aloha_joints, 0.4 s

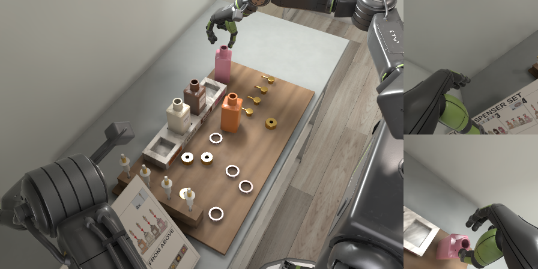R joints 106 60 -109 75 90 -52 16, 602 -418 176, -1 1 -100, 100 2 -1, 43, tips 15 18 124, 24 76 126, 6 76 125, -10 40 66, -21 39 60. L joints -12 126 35 94 112 -70 25, 467 353 411, 0 0 -100, -100 0 0, 96, tips 15 12 123, 21 -106 124, 4 -106 125, -13 -107 122, -28 -104 102. Torso joints 440. Base. Camera 158 455 920, 32 -54 -78, -86 -51 -1
[-0.214, 2.192, 0.617, 1.647, 1.959, -1.223, 0.439, 1.00, 0.015, 0.012, 0.123, 0.021, -0.106, 0.124, 0.004, -0.106, 0.125, -0.013, -0.107, 0.122, -0.028, -0.104, 0.102, 1.856, 1.052, -1.896, 1.314, 1.570, -0.911, 0.278, 0.45, 0.015, 0.018, 0.124, 0.024, 0.076, 0.126, 0.006, 0.076, 0.125, -0.010, 0.040, 0.066, -0.021, 0.039, 0.060, 0.440, 0.000, 0.000, 0.000]

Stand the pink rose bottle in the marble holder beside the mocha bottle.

[-0.213, 2.192, 0.617, 1.648, 1.958, -1.224, 0.439, 1.00, 0.015, 0.012, 0.123, 0.021, -0.106, 0.124, 0.004, -0.106, 0.125, -0.013, -0.107, 0.122, -0.028, -0.104, 0.102, 1.816, 1.059, -1.846, 1.229, 1.697, -0.908, 0.020, 0.45, 0.015, 0.018, 0.124, 0.024, 0.076, 0.126, 0.006, 0.076, 0.126, -0.010, 0.040, 0.066, -0.021, 0.039, 0.060, 0.440, 0.000, 0.000, 0.000]
